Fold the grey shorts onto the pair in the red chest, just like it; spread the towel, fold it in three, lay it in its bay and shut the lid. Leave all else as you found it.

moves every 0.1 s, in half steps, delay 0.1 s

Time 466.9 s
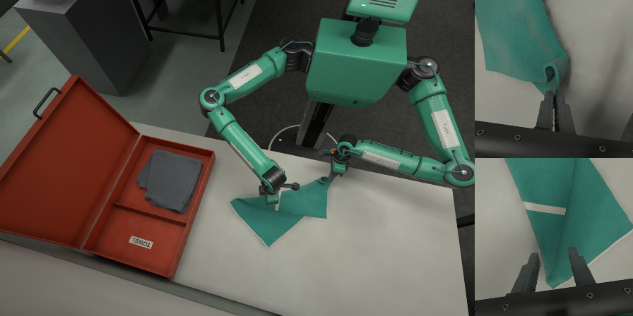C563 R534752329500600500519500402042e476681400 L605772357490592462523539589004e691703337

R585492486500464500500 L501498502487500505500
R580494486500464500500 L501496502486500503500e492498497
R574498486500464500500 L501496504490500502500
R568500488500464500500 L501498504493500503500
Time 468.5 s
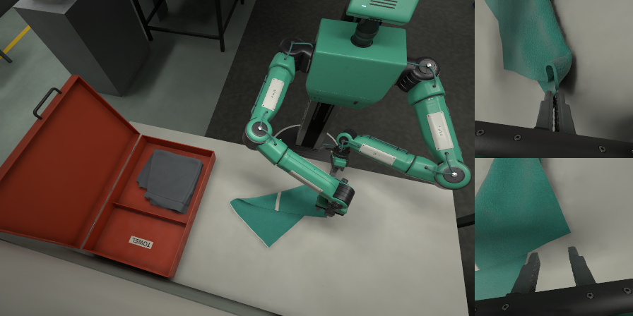C563 R590763317500600500594500467042e516688372 L605772358485583446521556580004e688706337

R528516495498482501500 L499498503496500501500
R520512496500486500500
hold
R503500501
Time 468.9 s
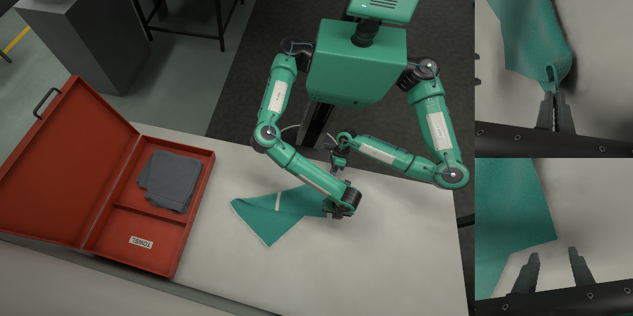C563 R596766315499600500598501479042e523691369 L605772358485582445521557579004e687706337

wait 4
R497498503 L499498503
hold
hold
hold
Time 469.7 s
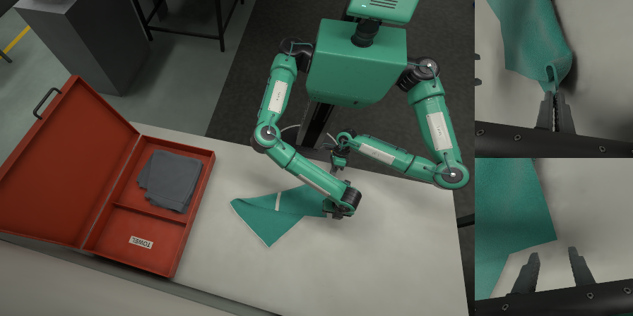C563 R596766315499600500598501479042e523691369 L605772358485582445521557579004e687706337

R498504505501498502500
R498512507500496504500
R498522511500494506500
R496530512501492508500
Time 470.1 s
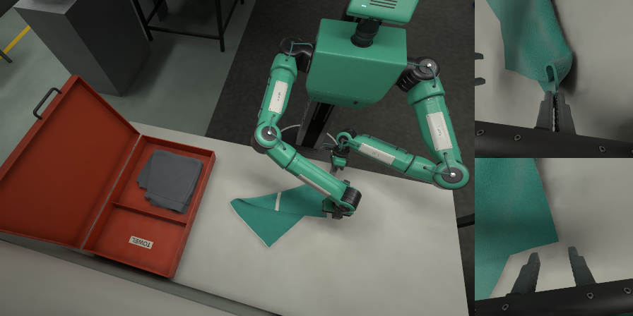C563 R596768316497600500598503481042e524691369 L605772358485582445521557579004e687706337

R495538510502492510500
R495544510503492512500
R499540509501492508500
R500532504500496504500
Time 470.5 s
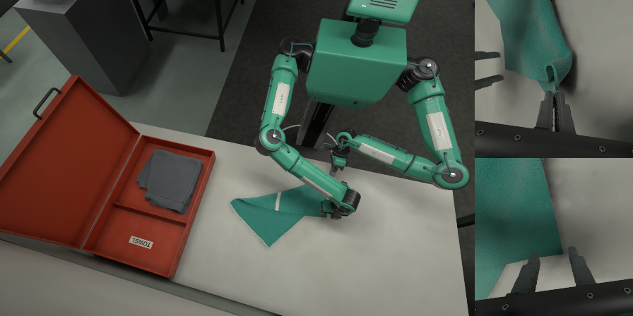C563 R595778318489599501599511488042e529696369 L605772358485582445521557579004e687706337

R499524503
R499518503
R499508503
hold
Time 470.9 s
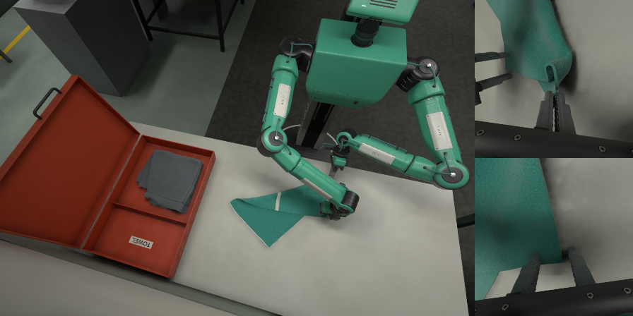C563 R595782318489599501599511488042e530698369 L605772358485582445521557579004e687706337

L498500501
hold
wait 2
R499506503501500502490
hold
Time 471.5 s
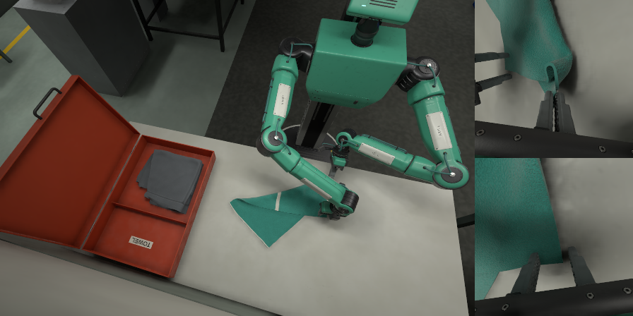C563 R596782318489599501599511489032e530698369 L605772358485582445521557579004e687706337

hold
hold
R494504502501500502490
hold
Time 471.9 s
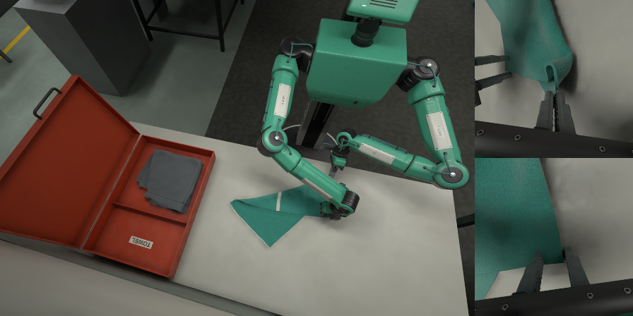C563 R596782318489599501599511489022e530698369 L605772358485582445520557579004e687706337

R496504501499500503497
hold
R496504501500500500490
hold
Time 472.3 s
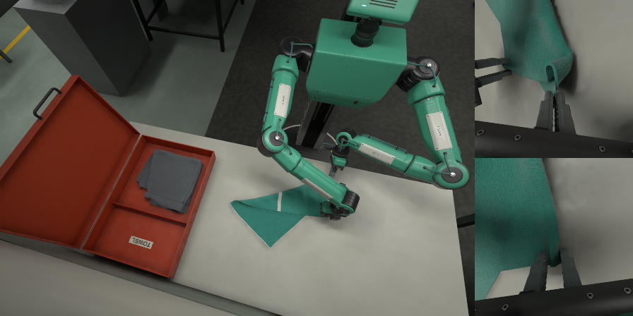C563 R595782318488599501599512489011e530698369 L605772358485582445521557579004e687706337

hold
hold
R499504503500500500495
R499504503500500500495
hold
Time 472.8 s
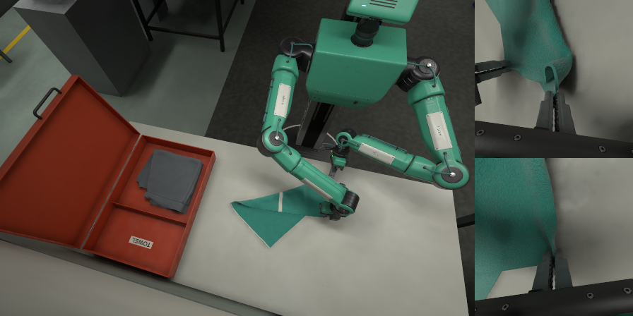C563 R595782318488599501599512489005e530698369 L605772358485582445521557579004e687706337

hold
hold
R499504503499500498490
hold
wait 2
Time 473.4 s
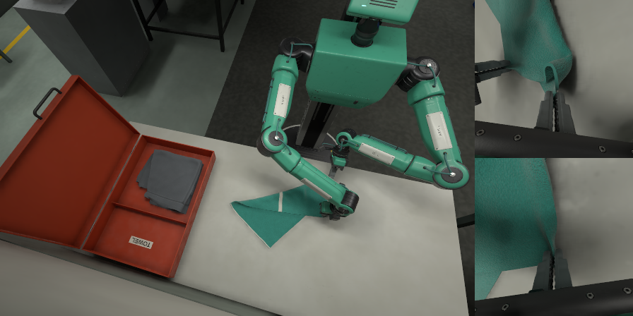C563 R595782318488599501599512489004e530698369 L605772358485582445521557579004e687706337

hold
R499494503 L503492501
R498482501499502498500 L504486500
R495468498499506496500 L506478500502500499500
R492454497499506496500 L506472500504500499500
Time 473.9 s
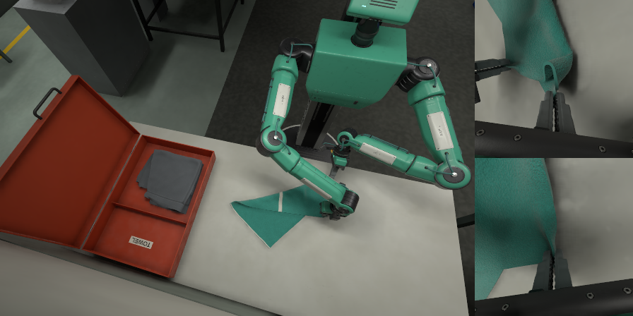C563 R595780318489599501599511487004e529697369 L606770358485582445521557580004e688705337

R490442497500506494500 L509466501504500499500
R490434495499508492500 L511460500503500497500e515464494
R488434496499510492500 L512456497503500497500
R485436495500510494500 L512458497506500498500
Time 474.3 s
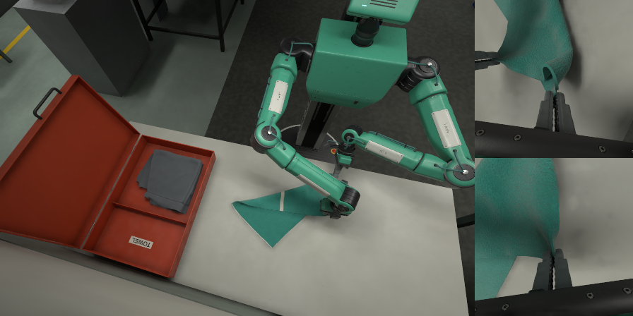C563 R592765316495600500598505481004e522689370 L608761357487584448522554582004e691698336

R486440497499510492500 L512458497506500498500
R487440499497510493500 L512456497504500499500
R485444500496516495500 L511456496504500499500
R483448500495522498500 L512458493
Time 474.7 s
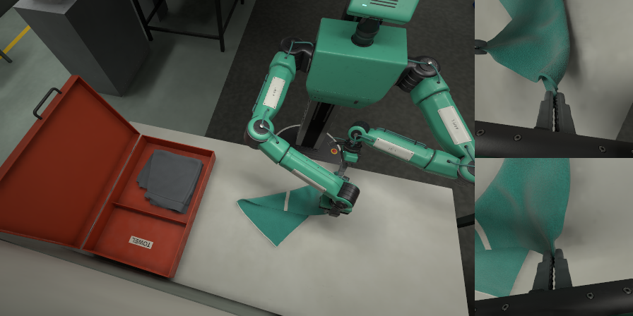C563 R590754315500600499597500474004e517685371 L611753356487586451522550584004e695693336

R480450499496524500500 L512458491502498499500
R478450500496524500500 L511456489502498499500
R477452501495526498500 L512456487504500499500
R475456501493526498500 L511456485
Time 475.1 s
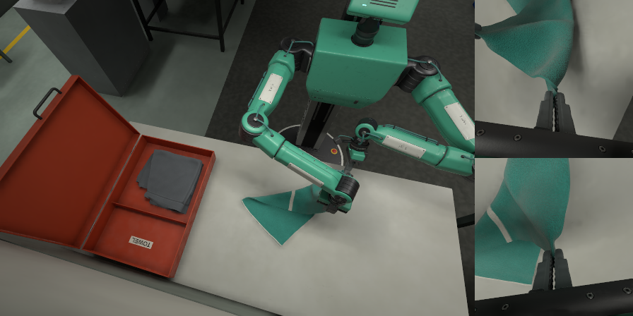C563 R585743315500600496590498457004e512679373 L614744354488588453522548585004e700686336

R475456501494526500500 L511456483501500497500
R473456502496526500500 L512456480501500497500
R474456504496524500500 L511456479502500499500
R474458504494524500500 L509454479504500499500e530462510
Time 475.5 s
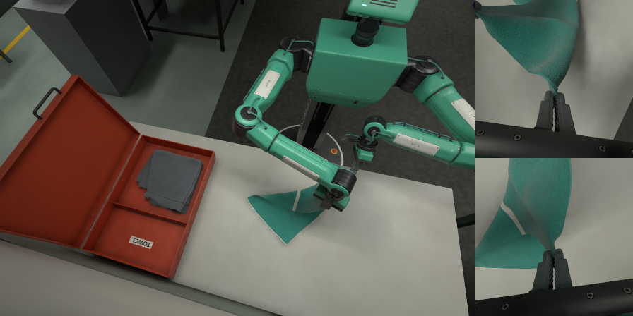C563 R580734315499600491580495440004e507673376 L616734349489588455522547586004e706679338

R474458504494526500500 L507454480
R472456505493526498500 L505454479502500499500
R472456505495526498500 L505454479502500499500
R474456504496526500500 L503454480504500499500
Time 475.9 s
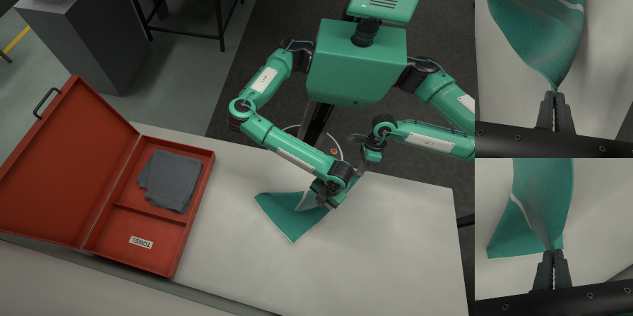C563 R574725315498599487567492426004e502669379 L618724344489589457523545587004e712672340

R476456505494524500500 L501454480
R477454507494524500500 L498452479502498499500
R477452507493524498500 L496452480
R479450506492522497500 L493450481
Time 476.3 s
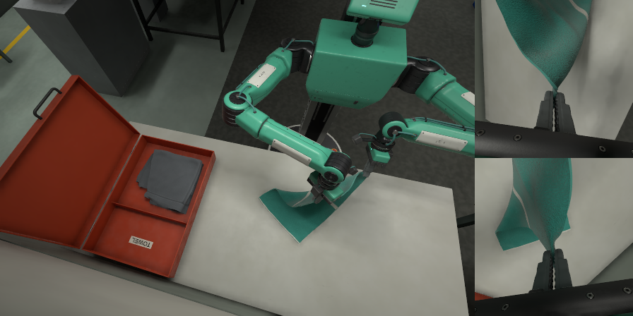C563 R568715316496598483552488416004e498664382 L618714339490590458522543588004e714667342

R479450506490520495500 L493450481498500501500
R481450507490520495500 L493450481
R481448507490520495500 L495450481497500499500e499472503
R481448507490520495500 L494448479
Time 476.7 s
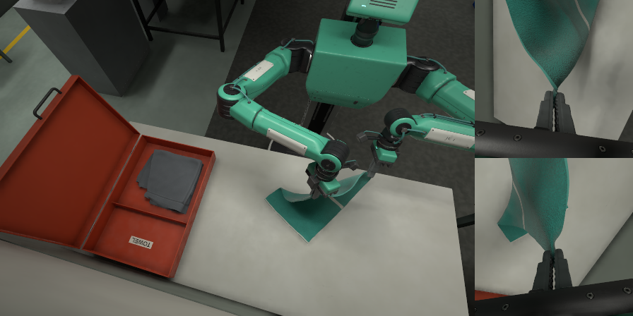C563 R564704317496597477538480410004e494659386 L617703334489590458522544587004e714663342

R482448509490520495500 L491448478498500501500
R482448509490520495500 L491448478496500501500
R482446509489520494500 L493446477
R483446511490520495500e485474523 L491444478
